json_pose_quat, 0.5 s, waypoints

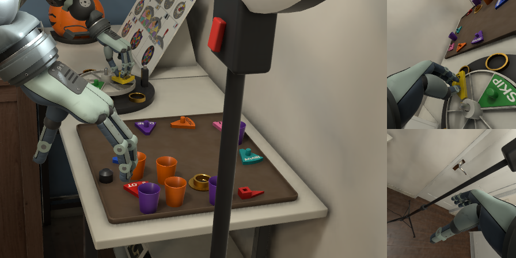R 425 -366 357, 0 0 -100, 100 0 0, 81, tips 13 -10 103, 18 89 104, 3 90 105, -11 90 102. L 275 607 74, 17 -6 -98, -94 31 -18, 3, tips 12 -31 104, 19 -48 105, 4 -47 104, -9 -36 47. Base. Camera 583 -973 707, -6 90 -44, 99 9 6
{"right": {"position": [0.425, -0.366, 0.357], "rotation": [0.001, -0.707, -0.707, 0.001], "gripper": 0.081, "thumb": [0.013, -0.010, 0.103], "index": [0.018, 0.089, 0.104], "middle": [0.003, 0.090, 0.105], "ring": [-0.011, 0.090, 0.102]}, "left": {"position": [0.275, 0.607, 0.074], "rotation": [0.049, -0.584, 0.806, -0.076], "gripper": 0.003, "thumb": [0.012, -0.031, 0.104], "index": [0.019, -0.048, 0.105], "middle": [0.004, -0.047, 0.104], "ring": [-0.009, -0.036, 0.047]}, "base": [0.000, 0.000, 0.000]}

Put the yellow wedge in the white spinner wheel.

{"right": {"position": [0.426, -0.366, 0.357]}, "left": {"position": [0.277, 0.606, 0.074], "rotation": [0.049, -0.585, 0.806, -0.076], "gripper": 0.000, "thumb": [0.014, -0.044, 0.099], "index": [0.018, -0.039, 0.102], "middle": [0.004, -0.041, 0.102]}}
